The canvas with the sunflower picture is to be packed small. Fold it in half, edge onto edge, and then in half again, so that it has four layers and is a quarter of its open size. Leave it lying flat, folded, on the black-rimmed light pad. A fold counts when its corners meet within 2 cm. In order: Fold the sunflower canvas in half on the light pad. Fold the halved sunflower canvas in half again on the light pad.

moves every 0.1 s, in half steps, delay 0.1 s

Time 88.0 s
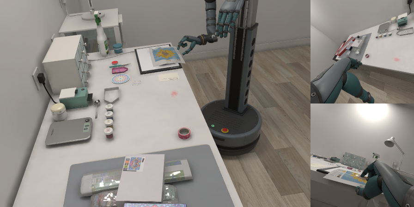C535 R527672631429553453439421503019t515523624i515570625m507544574r490540566l478539560e577615692 L565599519500600500562500579096t515512623i521394624m504394625r487393622l472396602e646563529

hold
hold
hold
hold
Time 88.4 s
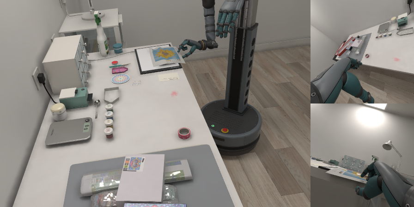C535 R527675631426547452445417504019t515523624i515570625m507544574r490540566l478539560e575619687 L565599519500600500562500579096t515512623i521394624m504394625r487393622l472396602e646563529

hold
R497502503
hold
R499502504
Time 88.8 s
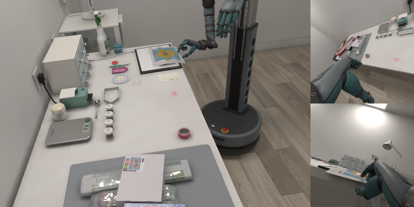C535 R526675632426547452445417503019t515523624i515570625m507544574r490540566l478539560e575619687 L565599519500600500562500579096t515512623i521394624m504394625r487393622l472396602e646563529

hold
hold
R491498495
R480498490500504500500t500503500i500498500
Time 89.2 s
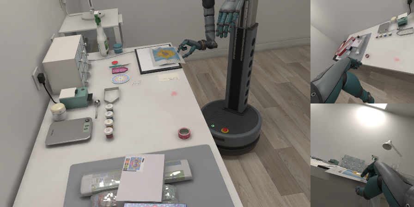C535 R526676632426547452445417503019t515523624i515570625m507544574r490540566l478539560e575619687 L565599519500600500562500579096t515512623i521394624m504394625r487393622l472396602e646563529

R477498492t500504499i500496499m500500499r500500499l501500499
R482498497t500502500i500498500m499500500r499500500l501500500
R490496499
R498494499t500503500i500497500m500500499r500500499l500500499
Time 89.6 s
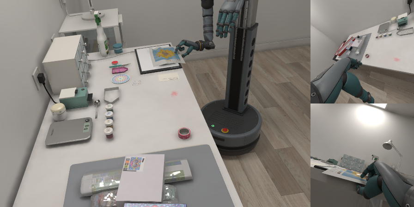C535 R521675630425547454445417504014t515526624i515568625m506544574r490540566l479539559e573619686 L565599519500600500562500579096t515512623i521394624m504394625r487393622l472396602e646563529

R504492501t500501500i500498500m500500501r500500501l500499500
R506492502t500504500i500495500m500500501
R506492502t500504500i500496500m500500501r500500501l500500501
R504492501i500495500
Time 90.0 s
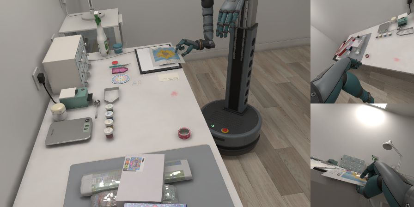C535 R522673630425547454445417504010t515528624i515564625m506544574r490540566l479539560e573618687 L565599519500600500562500579096t515512623i521394624m504394625r487393622l472396602e646563529

R502494501t500504500i501495500
R502496501t500504500i501495500
Ri501495500
Rt499504500i500495500
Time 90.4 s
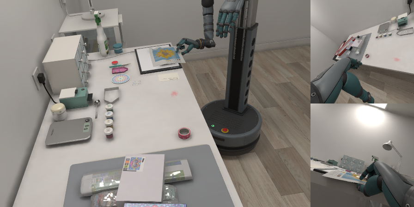C535 R522672630425547453445417504002t515533624i516558626m506544574r490540566l479539560e574618688 L565599519500600500562500579096t515512623i521394624m504394625r487393622l472396602e646563529

Rt499504500i500495500
Rt500504500i501495500
Rt500504500i501495499
Rt500504500i501494499
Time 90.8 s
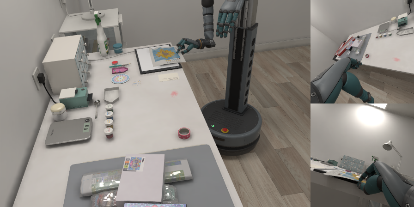C535 R522672630425547453445417504000t515538624i517553626m506544574r490540566l479539560e574618688 L565599519500600500562500579096t515512623i521394624m504394625r487393622l472396602e646563529

Rt500505500
Rt500506500
Rt500507499i500494498
Rt501505498i501495498
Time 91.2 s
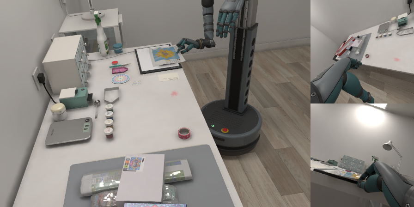C535 R522672630425547453445417504000t514539626i517553626m506544574r490540566l479539560e574618688 L565599519500600500562500579096t515512623i521394624m504394625r487393622l472396602e646563529

R499498502501500498500t501507498i501492498m500500497r500500497l500500498
R495492503502500486500l501500497
R489484501503500474500t501507498m500500497r500500497
R485480500505500468500m500500497r500500497l501501498
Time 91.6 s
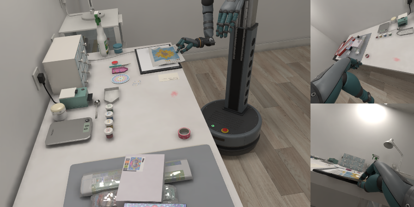C535 R522671630429553454439421503000t514539625i516553626m506544572r490540564l479539558e574616691 L565599519500600500562500579096t515512623i521394624m504394625r487393622l472396602e646563529

R485480500505500466500m500500497r500501498l500501498
R486482498505500466500r500501498
R486482498505500468500
R485480500505500468500
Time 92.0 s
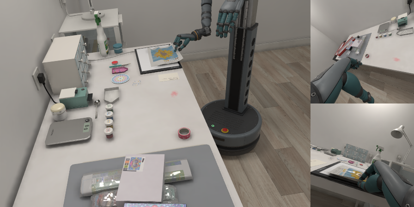C535 R519668629445572457421439500000t514539625i516553626m506544569r490541561l479540555e574609700 L565599519500600500562500579096t515512623i521394624m504394625r487393622l472396602e646563529

R485482500503500466500
R484484500503500466500
R484484500505502468500
R485484500505502468500
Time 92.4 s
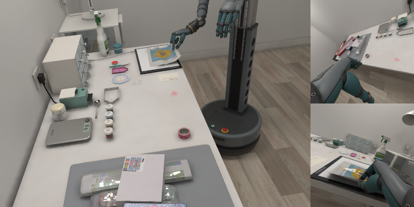C535 R516664629465585460408462499000t514539625i516553626m506544569r490541561l479540555e573603705 L565599519500600500562500579096t515512623i521394624m504394625r487393622l472396602e646563529

R487486501505500466500
R487488501505500466500
R486490498505500466500
R486490498505500466500
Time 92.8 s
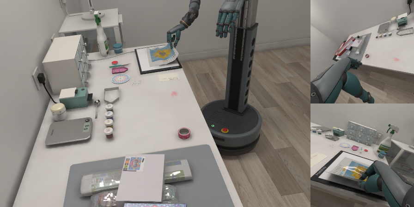C535 R514662628488592463401486498000t514539625i516553626m506544569r490541561l479540555e562599709 L565599519500600500562500579096t515512623i521394624m504394625r487393622l472396602e646563529

R486488498505500466500
R485490500506500464500
R484492500504500462500
R482492499504500462500
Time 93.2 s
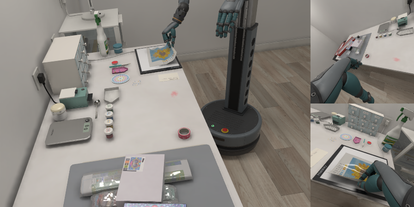C535 R511659628513594468401512497000t514539625i516553626m506544569r490541561l479540555e544594709 L565599519500600500562500579096t515512623i521394624m504394625r487393622l472396602e646563529

R482494499506500462500
R482494499506502462500
R482492497506502462500e429454470
R482494497504500464500e436454468
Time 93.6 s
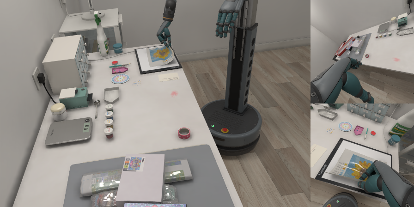C535 R507658627539588472408540499000t514539625i516553626m506544569r490541561l479540555e527584705 L564599519500600500562500579096t515512623i521394624m504394625r487393622l472396602e646563529

R482496497503500468500e447462467
R484498498504500470500e455470467
R482498499504500470500
R479498500506502471500
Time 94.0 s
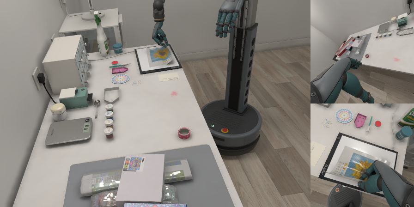C535 R503657626559576475421561500000t514539625i516553626m506544569r490541561l479540555e515576698 L564599519500600500562500579096t515512623i521394624m504394625r487393622l472396602e646563529

R477498500506502472500
R468504497504500470500e504580464
R456510494503500468500e503596443
R461512489502498478500e496572439
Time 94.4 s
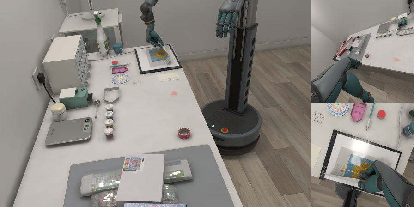C535 R496657626575562477437578504000t514539625i516553626m506544569r490541561l479540555e513584691 L565599519500600500562500579096t515512623i521394624m504394625r487393622l472396602e646563529

R469514491
R474514495500500500500
R476514497
R484510498
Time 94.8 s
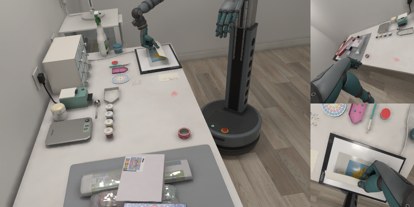C535 R489660624580556478443582504000t514539625i516553626m506544569r490541561l479540555e512595681 L564599519500600500562500579096t515512623i521394624m504394625r487393622l472396602e646563529

hold
hold
R501498502
hold
hold
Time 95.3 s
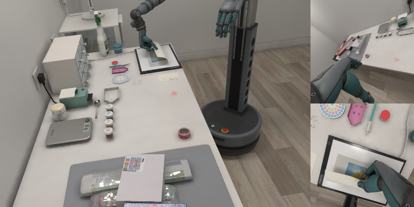C535 R487661624580556478443582504000t514539625i516553626m506544569r490541561l479540555e511596679 L564599519500600500562500579096t515512623i521394624m504394625r487393622l472396602e646563529

hold
R492506500500500506500
R480512498499502512500
R476514497499502512500
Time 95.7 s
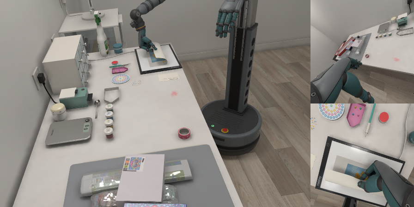C535 R485663624578559478440580504000t514539625i516553626m506544569r490541561l479540555e511596678 L564599519500600500562500579096t515512623i521394624m504394625r487393622l472396602e646563529

R478514498499502512500
R478516498497502512500
R479516500498500514500
R489510501497500524500
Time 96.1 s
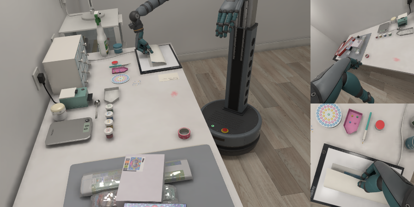C535 R479667623572565476434575503000t514539625i516553626m506544569r490541561l479540555e511598676 L564599519500600500562500579096t515512623i521394624m504394625r487393622l472396602e646563529

R500504500497500534500
R506502502496500538500
R508504502494500536500
R506504502494502536500
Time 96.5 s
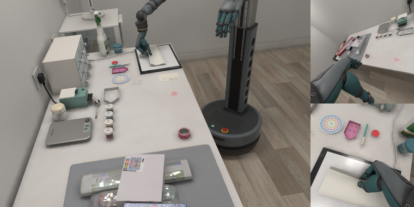C535 R478669624554580474417556501000t514539625i516553626m506544569r490541561l479540555e514595684 L565599519500600500562500579096t515512623i521394624m504394625r487393622l472396602e646563529

R506504500494502536500
R506502500495500534500t501505498i501495498m500500501r500500501l500500501
R506500502496500530500t501500499i500501499m500500504r500500502l500499502
R506500502496500528500t501497499i500504499m500500505r500499505l500499504
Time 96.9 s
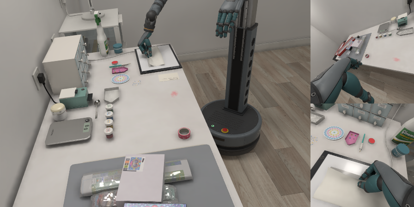C535 R478670623531590470405533499000t514539625i516553626m506544569r490541562l479540556e518593692 L564599519500600500562500579096t515512623i521394624m504394625r487393622l472396602e646563529

R504500501496500528500t501496500i500505500m500500504r500499503
R504500501496500528500t500496500i499505500r500500502
R504500501496500528500t500497500m500500501r500500501
R502498501497500524500t500493500i499507500
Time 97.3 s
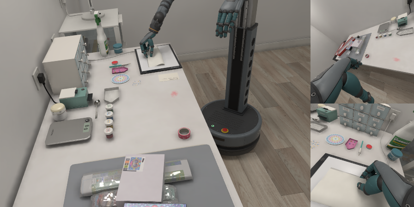C535 R478670623512594467401512499001t515535624i516558625m506544574r490540565l478539559e524597696 L564599519500600500562500579096t515512623i521394624m504394625r487393622l472396602e646563529

R498498499498500520500
R496500501498500516500
R498500501498500514500
R499500502499500510500
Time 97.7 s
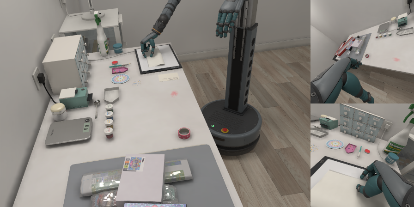C535 R476670623498594465400498499010t515529624i515564625m506544574r490540566l478539559e531602696 L565599519500600500562500579096t515512623i521394624m504394625r487393622l472396602e646563529

R502500501
hold
hold
hold
R504502501498500516500
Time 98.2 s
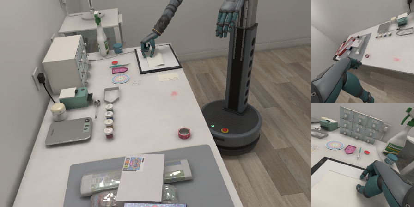C535 R476670623495593465400495499010t515529624i515565625m506544574r490540566l478539559e534604696 L565599519500600500562500579096t515512623i521394624m504394625r487393622l472396602e646563529

R508502500494500528500
R520504503496502522500
R526504505498502514500
R531504507497502510500
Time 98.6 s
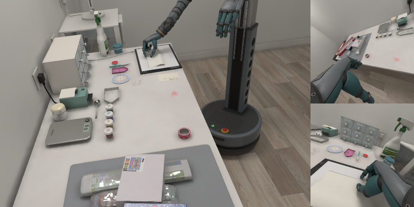C535 R478670623482591462402480500007t516532624i515565625m506544574r490540566l478539559e543609696 L565599519500600500562500579096t515512623i521394624m504394625r487393622l472396602e646563529

R537502510497502510500t499495501
R542502512499502512500t498494501e558512500
R545502510499504512500t498493501
R547502509497504510500t497493501
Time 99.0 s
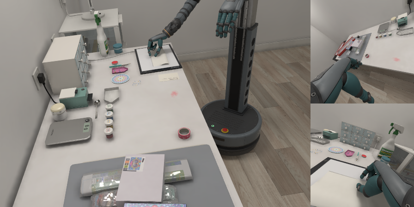C535 R485670625473588461404472501007t516532624i515565625m506544574r490540566l478539559e555612697 L565599519500600500562500579096t515512623i521394624m504394625r487393622l472396602e646563529

R547502509498504506500t497493501
R545502510t497493501
R543504510499502502500
R541504509
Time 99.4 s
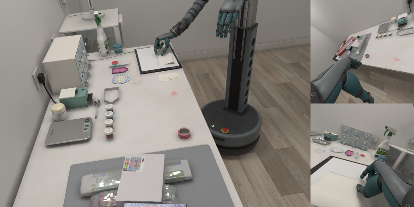C535 R494670627469587461405468504009t515530624i515565625m506544574r490540566l478539559e568613696 L565599519500600500562500579096t515512623i521394624m504394625r487393622l472396602e646563529

R539504509500504500500t498493502
R533504509t497493502
R525504507e516494502
R515504504t497492501
